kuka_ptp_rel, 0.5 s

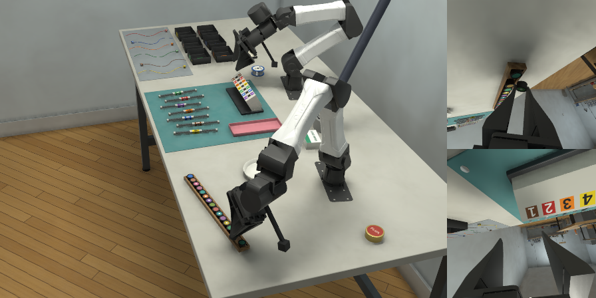R joints -3 -55 151 30 86 -4, 285 -303 106, 81 3 -59, -4 100 -1, 75. L joints -47 20 102 47 53 -106, 384 551 40, 54 -30 -79, 78 53 33, 20. Camera 531 1583 1011, -9 -82 -56, -100 10 1

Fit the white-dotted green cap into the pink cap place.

L: PTP_REL {A1 1.40, A2 0.00, A3 0.01, A4 0.00, A5 4.01, A6 4.20}
L: GRIP(17.6)
